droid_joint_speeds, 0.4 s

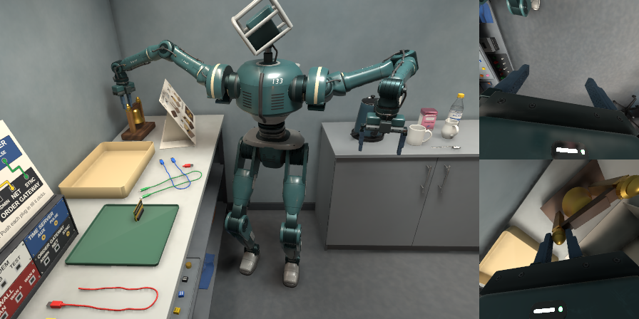R joints 32 123 -96 52 -29 71 22, -11 -793 195, 0 -1 -100, -96 28 0, 26. L joints 34 113 -30 119 110 -86 16, 295 454 238, 0 0 -100, 0 100 0, 110. Torso joints 381. Base. Camera 1346 329 750, -82 -30 -49, -32 95 -4

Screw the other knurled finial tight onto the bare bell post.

[-0.33, -0.04, -0.11, -0.03, 0.46, -0.05, 1.73, 0.82, 0.00, 0.00, 0.00, 0.00, 0.00, 0.00, 0.00, 0.00, 0.000, 0.000, 0.000, 0.000]
